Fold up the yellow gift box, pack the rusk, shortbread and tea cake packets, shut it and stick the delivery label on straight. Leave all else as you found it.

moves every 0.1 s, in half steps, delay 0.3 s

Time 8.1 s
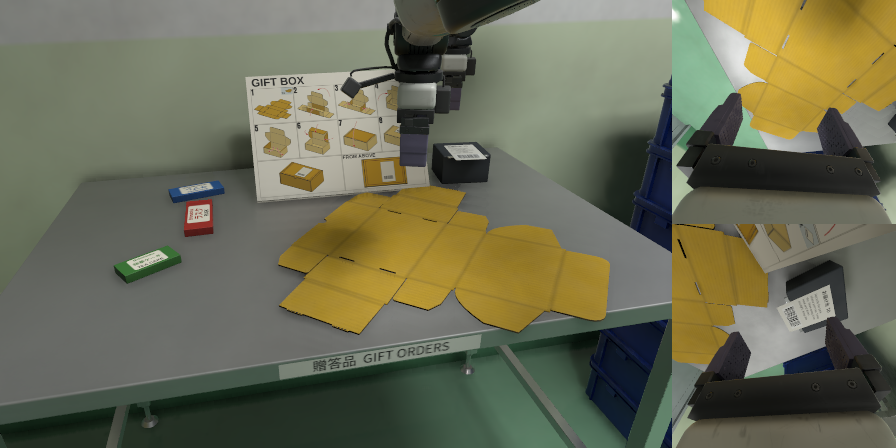C526 R569562541500600500519500598094e640475557 L533557438500600500519500598094e529490361

B548533413
B547536413
B545539413
B541542413
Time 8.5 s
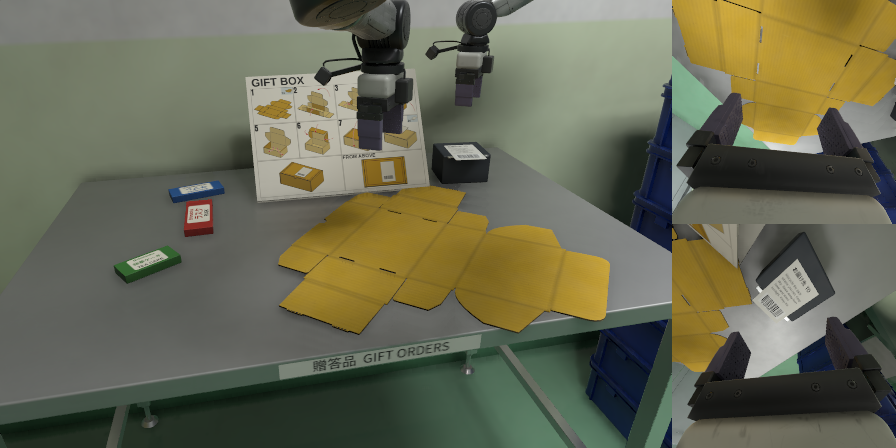C526 R582562550500600500542500591094e655475547 L522557458500600500542500591094e499490385

B537543414
B534544415
B530545418
B526544421
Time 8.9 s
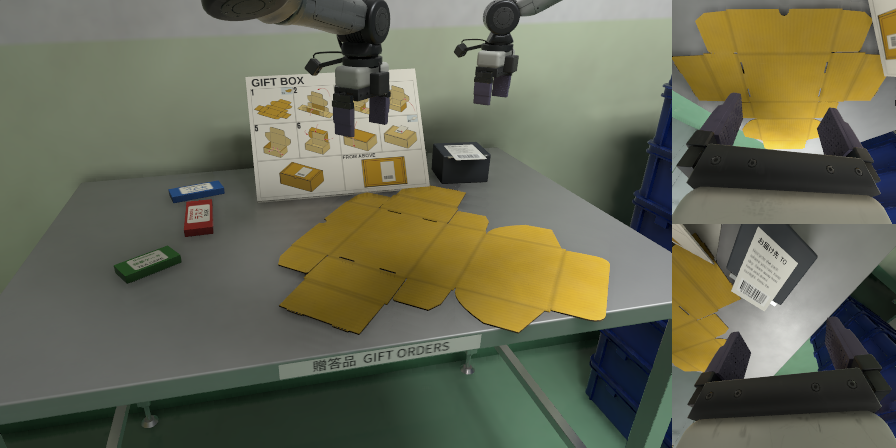C526 R597561549500600500566500575094e666475528 L514557478500600500566500575094e474490410

B522542424
B518540428
B514538432
B511535437
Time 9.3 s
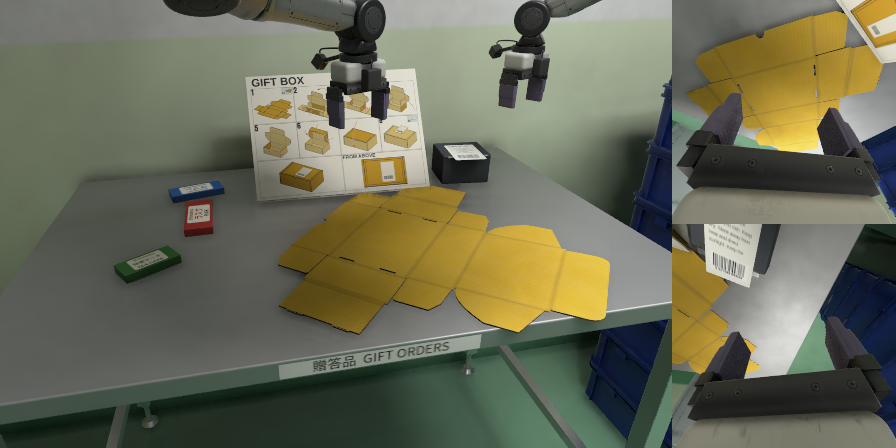C526 R611562538500600500582500557094e673475502 L513557489500600500582500557094e458490433

B508532442
B506528448
B504524454
B503520460
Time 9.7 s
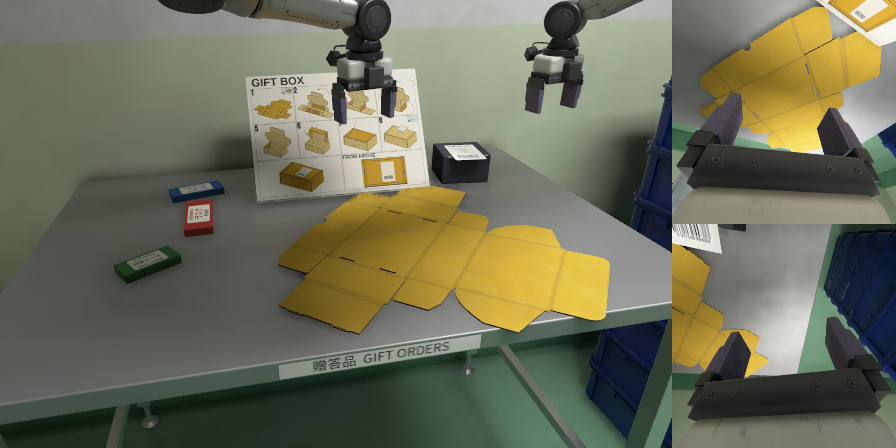C526 R623562523500600500592500539094e676475475 L517557495500600500592500539094e452490451

B502517466
B501513473
B500510480
B500506488
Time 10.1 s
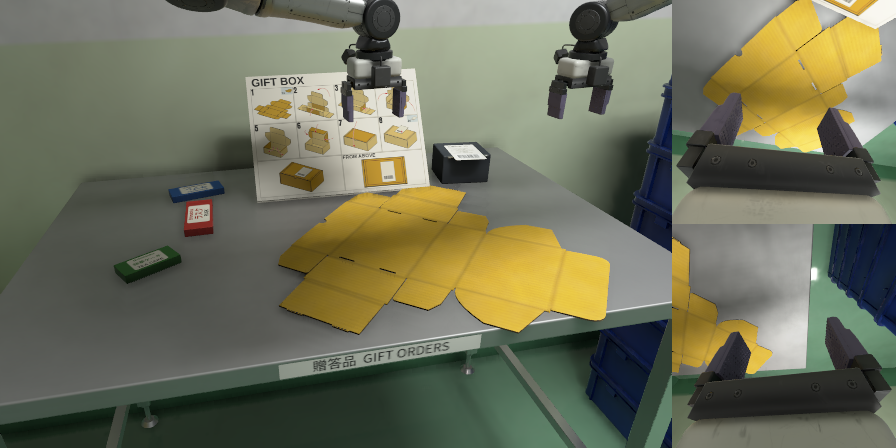C526 R630562510500600500596500526094e676475455 L522557497500600500596500526094e451490462

B500503495
hold
hold
R461502516500490500500 L516512478500508500481
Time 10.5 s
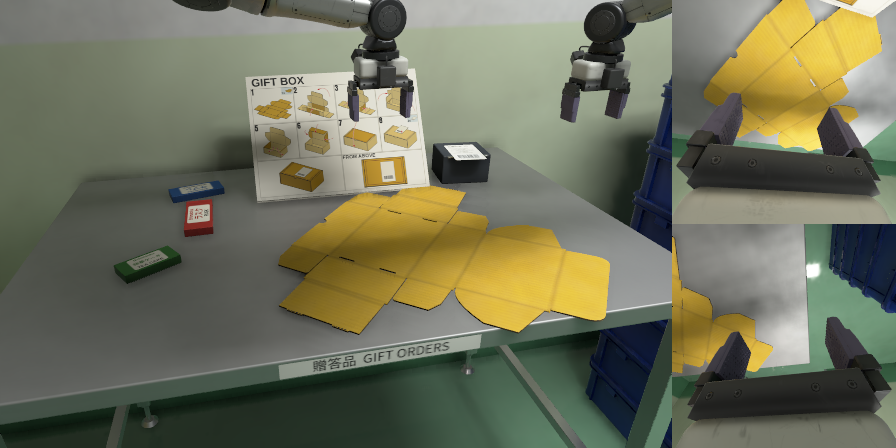C526 R634562504500600500598500520094e676475446 L524557497500600500598500520094e451490467

R418502531502480499500 L531526460500518500500
R394506539502474499500 L537534452500522500500
R397508537502474499500 L536536456500522500500
R400510537503474500500 L537540457500522500500
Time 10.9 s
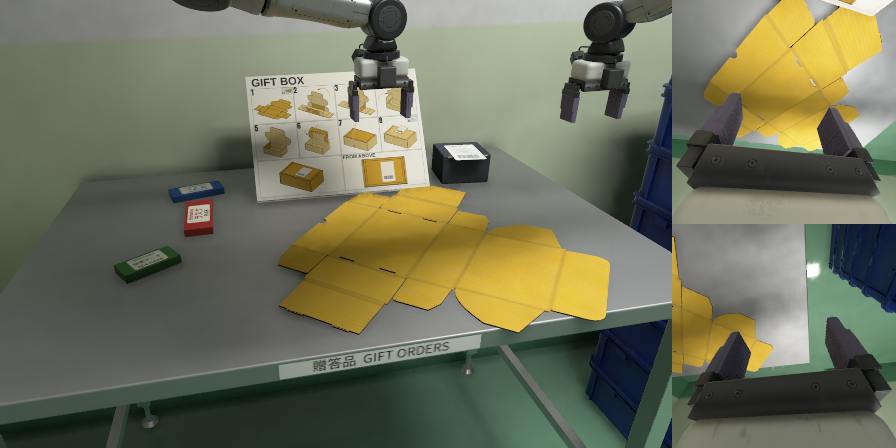C526 R631562504500600500597500522094e675477447 L526558496500600500598500518094e452491467

R398512535503474500500 L537546460500522500500
R400520534502474499500 L534550466500520500500
R400526534502474499500e427538556 L531552468500520500500e534524494
R403534529501474502500 L529554469500520500500e536524493
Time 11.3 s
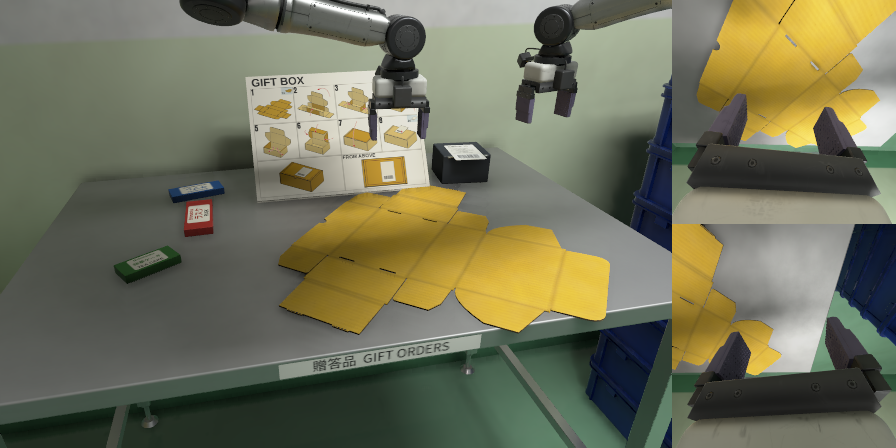C526 R610563512501600501592499540094e664487458 L533566486500600500600500502079e458496466

R405540522503474500500 L530556474500520500500e536526490
R406548508502474499500 L530558477500518500500e538530486
R405552498503476500500 L528560481500520500500e539530484
R410558494503476500500 L528560484500520500500e541530483
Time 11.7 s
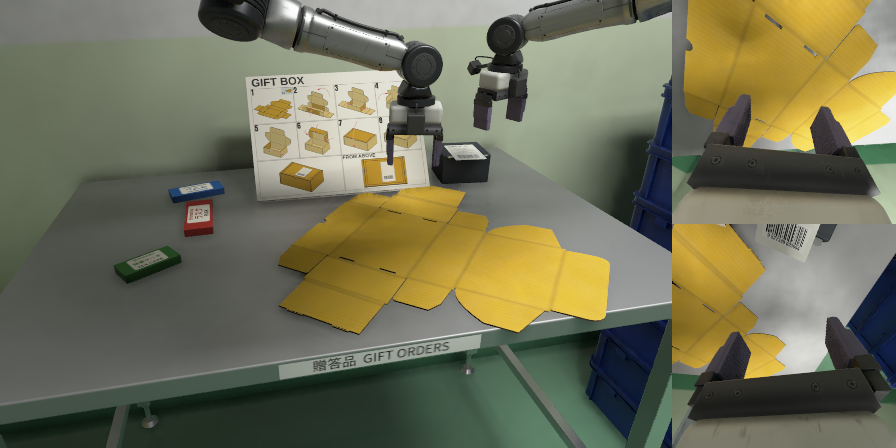C526 R589569519500600502582498557094e649496470 L540577479500600500599500487075e465502464

R417564490503476500500 L529560485502520499500e544528483
R417568487501476502500 L529560488502520499500
R420572484501478502500 L531562489500522500500
R426576485503478500500 L530560492500522500500
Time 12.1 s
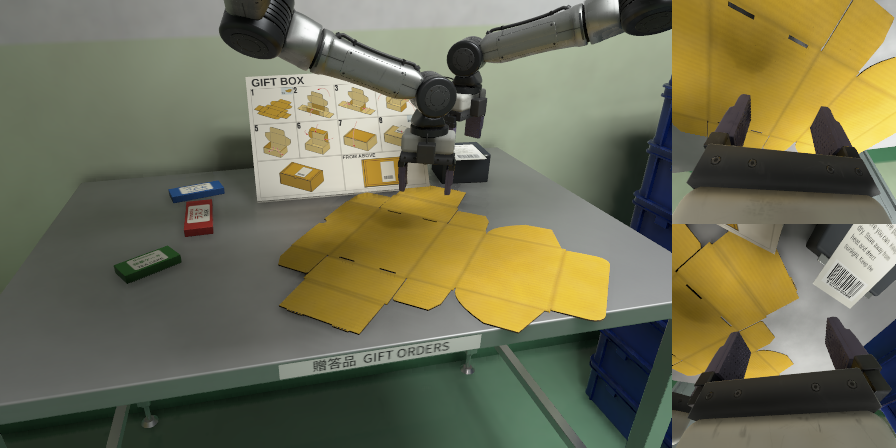C526 R569580520500600504571497571094e633504476 L546589475499600500596501473075e474508461

R434574485502480499500 L530556492500522500500
R460556490 L517542496500514500500
R485532497501496502500 L505528496
R501522504 L497520497
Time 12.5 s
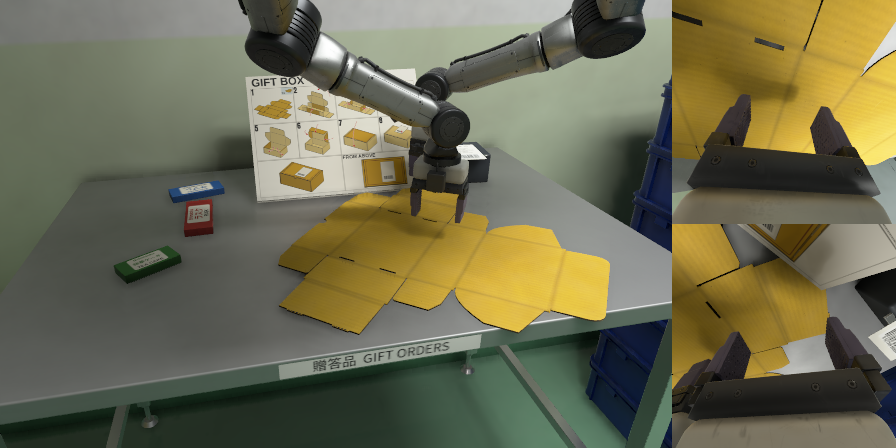C526 R553595517499600505558497582094e616513477 L552602473500600500591500458075e484514456

R500520503 L496518495
R500514500
R500504500
hold
